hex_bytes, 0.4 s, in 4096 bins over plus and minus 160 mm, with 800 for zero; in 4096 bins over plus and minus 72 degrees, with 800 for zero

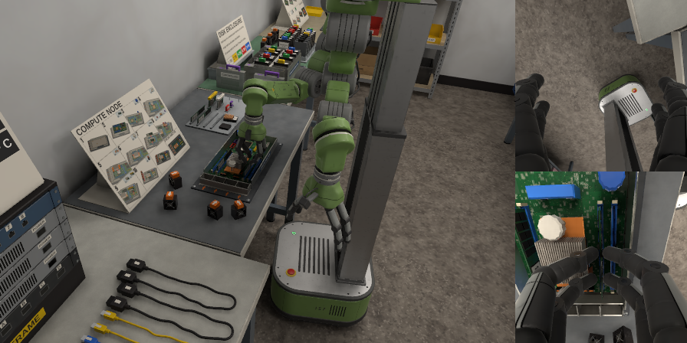R 8 798 1205, -3 100 1, 94 3 -33, 4, tips 19 -10 146, 18 10 146, -18 10 147, -18 -13 147. L 177 684 738, 0 100 0, -73 0 68, 126, tips 18 74 147, 18 -74 147, -18 -74 147, -18 74 147. Base. Camera 863, 2 58 82, 100 -4 0

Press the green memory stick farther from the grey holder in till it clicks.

7FD7F97EA7D97FF808F2980080680B8008018018007EB801800830806800800800800800800000800800800800800800800800800800800800800800800
